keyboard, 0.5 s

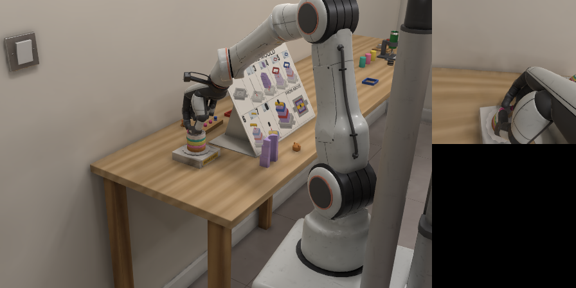R -78 652 1455, -20 98 -8, -36 0 93, 0, tips 24 51 155, 26 79 157, 9 62 97, -14 58 87, -30 57 78. Base. Camera 744, 0 43 90, 100 0 0

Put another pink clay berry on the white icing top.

> z6 thumb 0 -4 0 index -1 7 0 middle 0 -1 5 ring 0 0 3 little -1 -1 1
